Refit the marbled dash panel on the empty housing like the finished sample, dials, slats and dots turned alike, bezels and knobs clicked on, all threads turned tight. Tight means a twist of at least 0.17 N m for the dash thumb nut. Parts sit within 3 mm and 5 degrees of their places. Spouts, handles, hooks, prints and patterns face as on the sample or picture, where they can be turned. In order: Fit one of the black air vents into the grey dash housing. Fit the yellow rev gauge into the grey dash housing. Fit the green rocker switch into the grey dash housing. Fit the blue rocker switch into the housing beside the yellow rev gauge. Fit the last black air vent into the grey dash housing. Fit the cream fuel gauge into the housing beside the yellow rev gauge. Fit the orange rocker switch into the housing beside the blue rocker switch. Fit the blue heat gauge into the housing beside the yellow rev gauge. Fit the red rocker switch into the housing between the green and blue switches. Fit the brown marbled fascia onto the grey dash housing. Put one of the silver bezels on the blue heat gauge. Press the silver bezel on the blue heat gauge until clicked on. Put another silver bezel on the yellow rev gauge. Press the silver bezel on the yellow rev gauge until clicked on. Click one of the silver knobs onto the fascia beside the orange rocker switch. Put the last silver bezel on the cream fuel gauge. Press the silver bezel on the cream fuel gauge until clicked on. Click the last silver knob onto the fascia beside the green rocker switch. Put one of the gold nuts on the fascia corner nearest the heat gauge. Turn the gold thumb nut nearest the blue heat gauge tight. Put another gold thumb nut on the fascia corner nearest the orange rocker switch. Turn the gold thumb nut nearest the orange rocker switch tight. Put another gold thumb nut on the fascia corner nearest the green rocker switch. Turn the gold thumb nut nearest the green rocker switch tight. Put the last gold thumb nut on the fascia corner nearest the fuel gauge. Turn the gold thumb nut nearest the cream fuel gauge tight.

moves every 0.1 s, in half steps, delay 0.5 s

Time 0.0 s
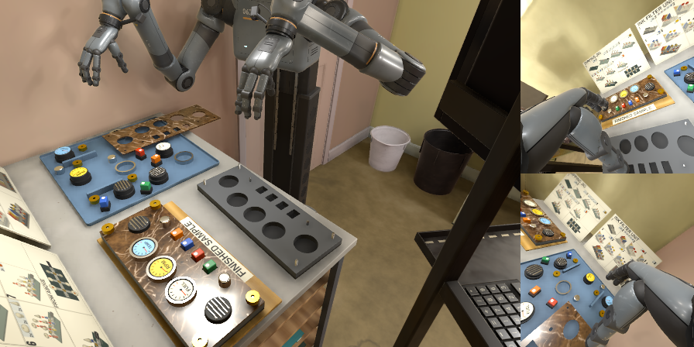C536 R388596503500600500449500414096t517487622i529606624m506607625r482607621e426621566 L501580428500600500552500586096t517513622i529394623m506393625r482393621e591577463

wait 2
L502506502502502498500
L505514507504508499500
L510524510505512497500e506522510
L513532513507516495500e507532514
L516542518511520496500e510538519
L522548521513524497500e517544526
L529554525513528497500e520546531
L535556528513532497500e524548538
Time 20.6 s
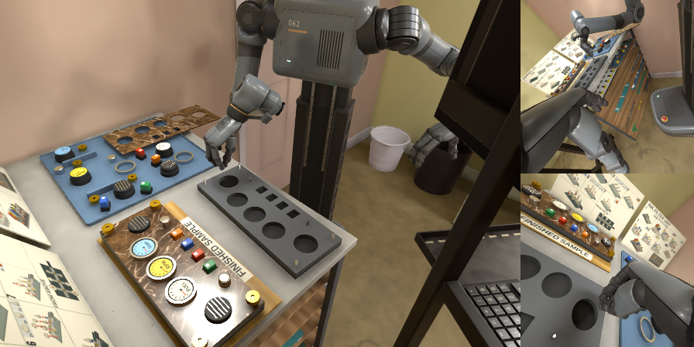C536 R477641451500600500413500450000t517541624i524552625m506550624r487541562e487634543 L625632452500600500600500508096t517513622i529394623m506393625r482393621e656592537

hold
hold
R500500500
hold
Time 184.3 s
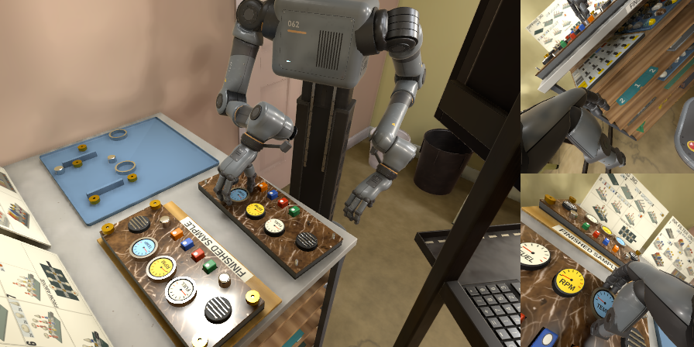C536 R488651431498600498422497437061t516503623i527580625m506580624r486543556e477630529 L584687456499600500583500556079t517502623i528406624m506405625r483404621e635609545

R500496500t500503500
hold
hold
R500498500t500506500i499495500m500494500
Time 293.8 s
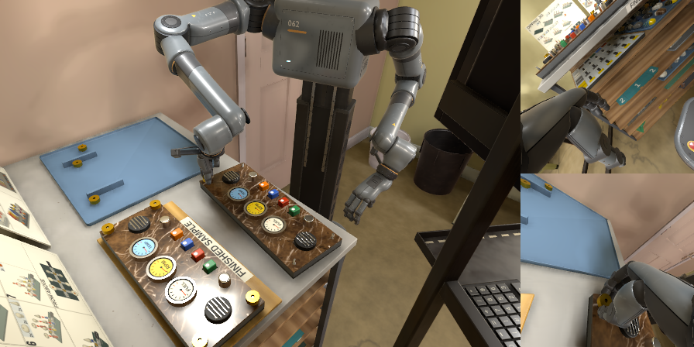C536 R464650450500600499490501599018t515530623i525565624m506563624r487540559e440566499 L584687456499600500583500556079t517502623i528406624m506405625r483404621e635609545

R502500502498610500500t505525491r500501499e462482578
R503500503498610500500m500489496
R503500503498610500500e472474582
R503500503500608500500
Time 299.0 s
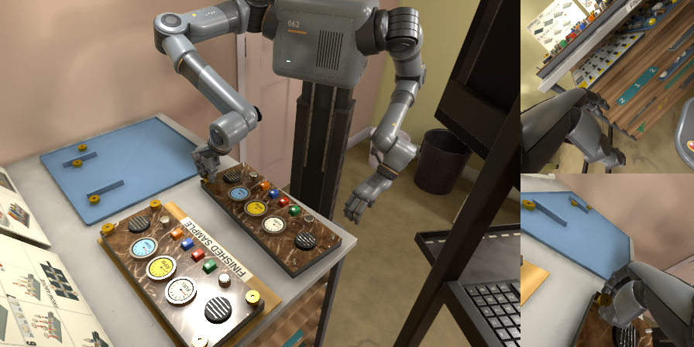C536 R464651450500600499448501585018t515530623i525566624m506563623r487541562e440565499 L584687456499600500583500556079t517502623i528406624m506405625r483404621e635609545

R501500504500612498500
R501500504500612498500t506529488r500501499
R501500504500610498500e462488569
R501500504500610498500
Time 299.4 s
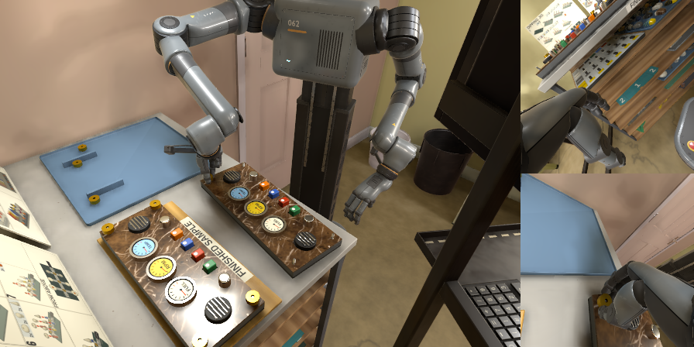C536 R464651451500600499508501600018t515530623i525565624m506563623r487541559e439567500 L584687456499600501583500556079t517502623i528406624m506405625r483404621e635609545

R503500505500612498500
R503500505500612498500e470470588
R503500503500610500500
R503500503500606500500
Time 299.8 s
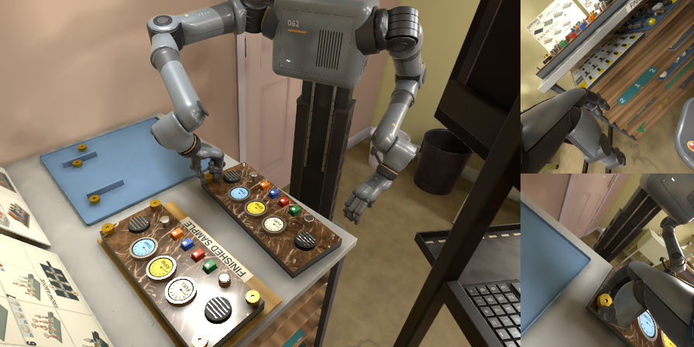C536 R464651451499600499579501562018t515530623i525565624m506563623r487542557e433568510 L584687456499600500583500556079t517502623i528406624m506405625r483404621e635609545

R504500501498586498500
R504500501498558498500t507528489r500501499e497470532
R504498501498530500500
hold
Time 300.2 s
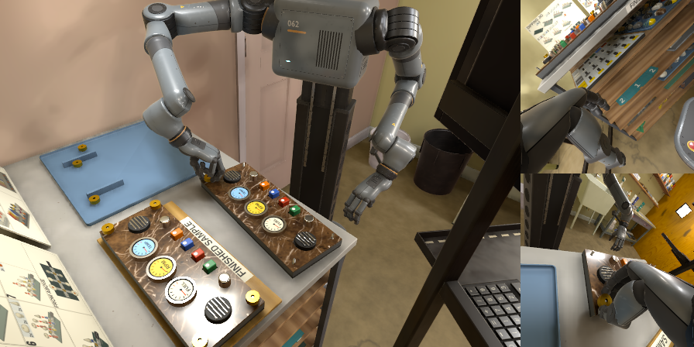C536 R464651451499600500599501485017t515531623i525566624m506563623r487542557e426564526 L584687456500600500583500556079t517502623i528406624m506405625r483404621e635609545

hold
hold
R502500500t504521493i499489497m500492497
R500498502t501507498i500496499m500497499
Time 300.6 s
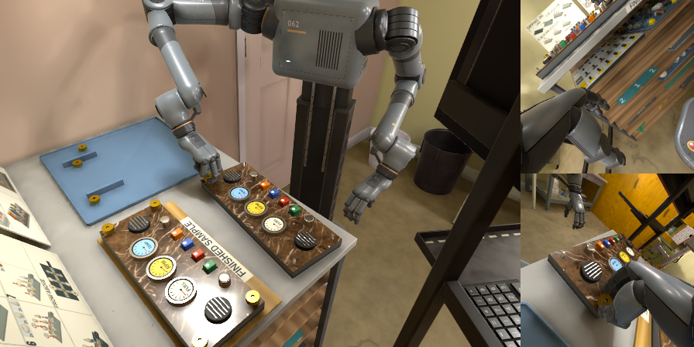C536 R464651451499600500577501436018t516530623i525566624m506563623r486543556e424557537 L584687456499600500583500556079t517502623i528406624m506405625r483404621e635609545

R500494502t500499500i500501500m500501500
R500488502t500499500i500501500m500501500
R500480502500492500500t500498500i500501500m500501500
R500478502500476500500t500498500i500502500m500502500
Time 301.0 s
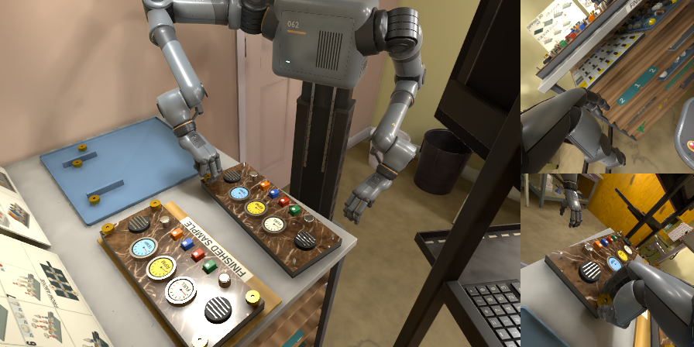C536 R464651451499600500576501435018t517530623i525566624m506563623r486543556e424556538 L584687456500600500583500556079t517502623i528406624m506405625r483404621e635609545

R498488502500448500500t500493500i500505500m500505500r500499502
R498496500500420500500i500503500m500506500r500498506
R501500496502404498500r500497506
R501500496502398498500r500498506e518532420
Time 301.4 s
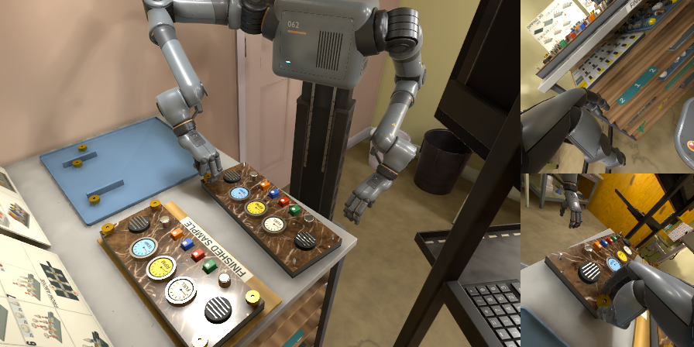C536 R464649451499600500576501435022t517528623i525568625m506565624r486543556e424556538 L584687456500600501583500556079t517502623i528406624m506405625r483404621e635609545

R500500500500398500500t500499501m500501501r500499505
R500500500500398500500
R500502500502398502500e531514425
R498500498502398502500r500500501
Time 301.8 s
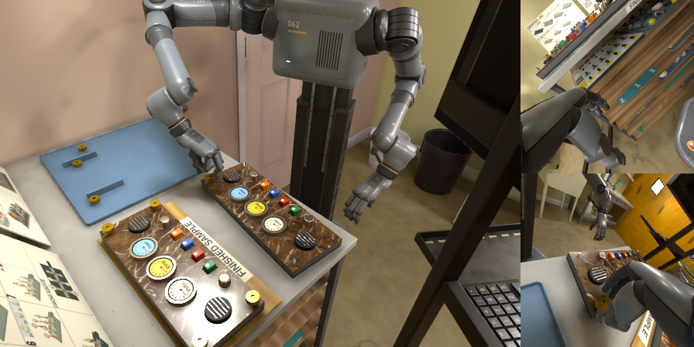C536 R464647452499600499597501474032t517522623i526572625m506570624r487541560e425559534 L584687456500600500583500556079t517502623i528406624m506405625r483404621e635609545

R498500498502398502500
R498500498500398502500e533502446
R500502500500400502500
R500500500500400502500
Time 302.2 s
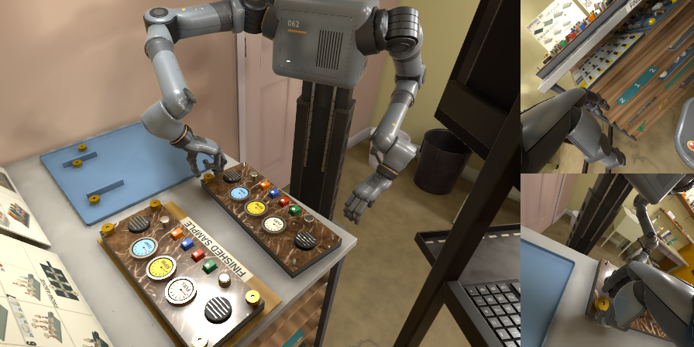C536 R464647452501600499588500548034t517521624i526572625m506572625r487540566e429565518 L584687456499600500583500556079t517502623i528406624m506405625r483404621e635609545

R500502500499398504500e516488475
R500500498499400504500
R500498498500416502500
R502498498500438500500e500480498
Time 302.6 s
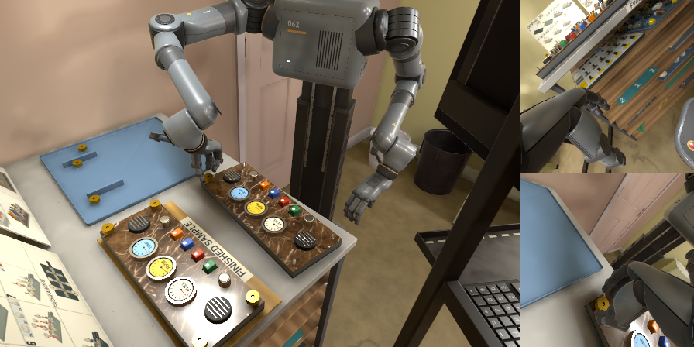C536 R463647451501600499532501595034t517521624i526572625m506572625r487540566e436566505 L584687456500600501583500556079t517502623i528406624m506405625r483404621e635609545

R500500500500466500500e503476495
R500500500500486502500
R500502500e503488495
hold
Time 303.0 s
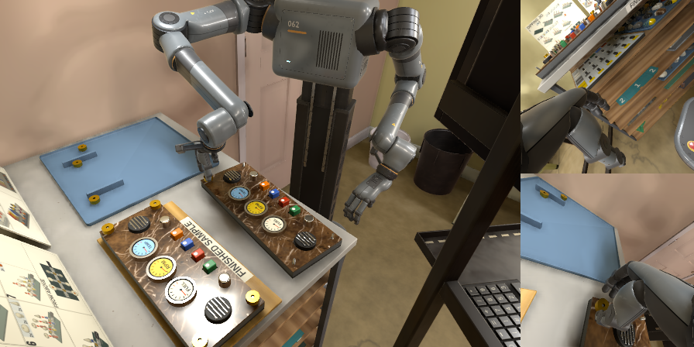C536 R464647451501600500460501592034t517521624i526572625m506572625r487540566e439564500 L584687456499600500583500556079t517502623i528406624m506405625r483404621e635609545

hold
hold
hold
hold
